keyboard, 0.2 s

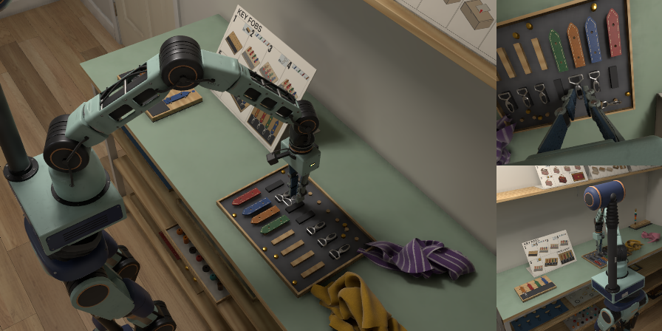R 133 1297 1137, -1 100 0, -60 0 80, 17. Base. Camera 2211, 0 72 69, 100 0 0

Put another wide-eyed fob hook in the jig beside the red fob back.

> a19 r1 w20 q7 x6
